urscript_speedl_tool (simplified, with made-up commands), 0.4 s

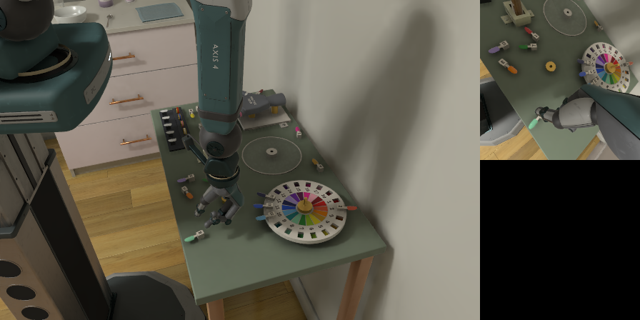R -81 660 571, -52 80 -30, 69 60 40, 0, tips 54 39 119, 21 48 121, 6 33 82. Base. Camera 1517, -1 64 77, 100 2 0

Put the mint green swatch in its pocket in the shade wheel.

speedl(in_tool([0.003, 0.018, 0.047, 0.00, 0.07, 0.10]), a=5)
rq_move(255)
set_thumb([0.000, 0.000, 0.000])
set_index([0.000, 0.000, 0.000])
set_middle([0.000, 0.000, 0.000])
set_base([0.000, 0.000, 0.000])
